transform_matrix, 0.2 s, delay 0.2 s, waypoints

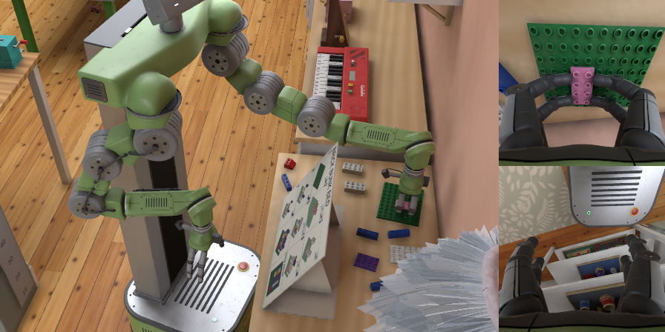R 159 -166 648, 0 0 -100, 0 100 0, 126, tips 18 -74 147, 18 74 147, -18 74 147, -18 -74 147. L 678 204 732, 1 1 -100, -9 100 0, 25, tips 18 21 130, 18 -20 131, -18 -20 131, -18 21 131. Base. Camera 767 -1161 2109, -30 67 -68, 92 40 -2
right matrix: -1.000 0.000 0.003 0.159 0.000 1.000 0.000 -0.166 -0.003 0.000 -1.000 0.648; gripper: 0.126; thumb: 0.018 -0.074 0.147; index: 0.018 0.074 0.147; middle: -0.018 0.074 0.147; ring: -0.018 -0.074 0.147
left matrix: -0.996 -0.095 0.006 0.678 -0.095 0.996 0.006 0.204 -0.006 0.005 -1.000 0.732; gripper: 0.025; thumb: 0.018 0.021 0.130; index: 0.018 -0.020 0.131; middle: -0.018 -0.020 0.131; ring: -0.018 0.021 0.131
base: 0.000 0.000 0.000

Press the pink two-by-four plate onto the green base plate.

right matrix: -1.000 -0.001 -0.002 0.159 -0.001 1.000 -0.001 -0.165 0.002 -0.001 -1.000 0.648
left matrix: -0.996 -0.089 0.006 0.678 -0.089 0.996 0.006 0.204 -0.007 0.005 -1.000 0.726; gripper: 0.010; thumb: 0.018 0.012 0.125; index: 0.018 -0.004 0.123; middle: -0.018 -0.004 0.123; ring: -0.018 0.004 0.122
